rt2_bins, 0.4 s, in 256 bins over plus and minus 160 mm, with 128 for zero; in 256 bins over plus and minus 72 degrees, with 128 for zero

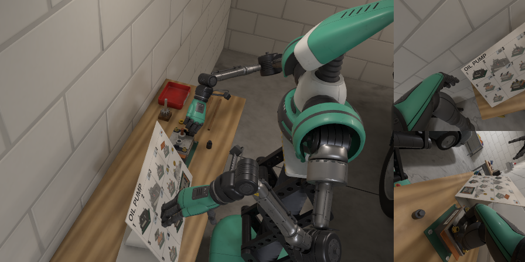R 408 -133 87, 31 2 -95, -9 100 -1, 0, tips 12 38 123, 16 57 124, 7 44 66, -10 41 58, -21 41 53. L 373 465 342, 0 0 -100, -100 0 0, 96, tips 15 12 123, 21 -106 124, 4 -106 125, -13 -107 122, -28 -104 102. Base. Camera 390 1023 1132, 0 -74 -67, -99 -9 11

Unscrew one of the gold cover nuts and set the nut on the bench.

0 127 128 129 129 128 184 255 125 119 131 127 136 131 128 129 128 128 129 127 128 128 128 128 128 128 128 128 128 0 128 128 128 128 128 128 128 128 128 128 128 128 128 128 128 128 128 128
